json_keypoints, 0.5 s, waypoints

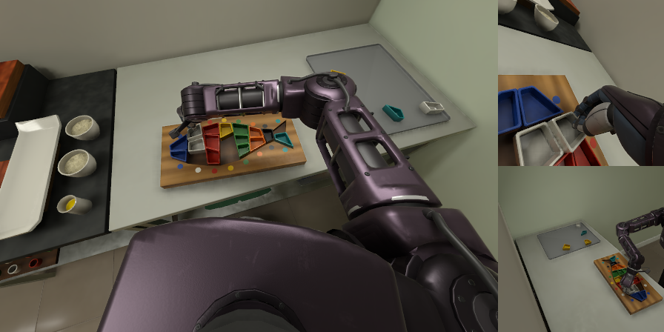R 432 226 54, 4 0 -100, 67 74 3, 0, tips 12 34 104, 20 46 105, 6 44 105, -8 36 47, -18 35 43. Base. Camera 111 6 502, 41 4 -91, 11 -99 0
{"arm": {"points": [427.1, 225.9, 174.1, 424.8, 218.8, 53.9, 438.3, 233.6, 54.4], "thumb": [12.1, 33.9, 104.4], "index": [20.2, 45.9, 104.7], "middle": [6.4, 44.0, 105.4], "ring": [-8.2, 36.3, 47.1], "little": [-18.4, 35.2, 42.8]}, "base": [0.0, 0.0, 0.000]}

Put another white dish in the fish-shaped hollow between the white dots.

{"arm": {"points": [426.5, 225.1, 165.7, 424.1, 218.0, 45.5, 437.6, 232.8, 46.1], "thumb": [12.1, 47.9, 99.4], "index": [19.2, 41.4, 102.9], "middle": [4.7, 35.5, 101.0], "ring": [-8.3, 35.6, 46.7], "little": [-17.9, 34.4, 43.4]}}
